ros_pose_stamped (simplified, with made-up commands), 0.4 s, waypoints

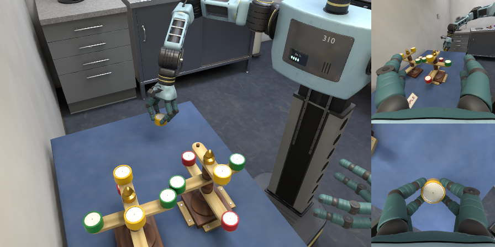R 467 -330 128, 31 8 -95, 27 -96 0, 23, tips 20 -19 129, 19 20 130, -19 21 130, -19 -21 130. L 497 277 332, 16 -99 -7, -98 -15 -13, 112, tips 19 66 131, 19 -66 131, -19 -66 131, -19 66 131. Base. Camera 955 352 808, -51 -57 -65, -74 67 -1
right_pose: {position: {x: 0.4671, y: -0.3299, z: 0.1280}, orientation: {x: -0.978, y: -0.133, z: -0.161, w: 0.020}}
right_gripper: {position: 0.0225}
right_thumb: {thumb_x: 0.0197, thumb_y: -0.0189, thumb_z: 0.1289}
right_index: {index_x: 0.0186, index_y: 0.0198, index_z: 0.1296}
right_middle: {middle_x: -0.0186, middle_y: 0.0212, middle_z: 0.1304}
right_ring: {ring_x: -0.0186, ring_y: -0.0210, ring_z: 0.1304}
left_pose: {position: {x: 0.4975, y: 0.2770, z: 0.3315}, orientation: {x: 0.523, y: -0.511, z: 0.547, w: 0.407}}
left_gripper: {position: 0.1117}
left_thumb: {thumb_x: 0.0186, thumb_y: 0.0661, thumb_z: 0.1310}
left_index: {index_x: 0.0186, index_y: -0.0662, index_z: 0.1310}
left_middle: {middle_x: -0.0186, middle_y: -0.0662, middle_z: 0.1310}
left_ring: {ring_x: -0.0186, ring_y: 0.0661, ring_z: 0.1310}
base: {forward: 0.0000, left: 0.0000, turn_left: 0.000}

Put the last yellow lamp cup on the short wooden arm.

right_pose: {position: {x: 0.4999, y: -0.1927, z: 0.2297}, orientation: {x: -0.961, y: -0.236, z: -0.138, w: 0.034}}
right_gripper: {position: 0.0083}
right_thumb: {thumb_x: 0.0184, thumb_y: 0.0038, thumb_z: 0.1181}
right_index: {index_x: 0.0186, index_y: -0.0157, index_z: 0.1090}
right_middle: {middle_x: -0.0186, middle_y: -0.0176, middle_z: 0.1071}
right_ring: {ring_x: -0.0186, ring_y: 0.0178, ring_z: 0.1079}
left_pose: {position: {x: 0.4976, y: 0.2773, z: 0.3313}, orientation: {x: 0.523, y: -0.511, z: 0.547, w: 0.407}}
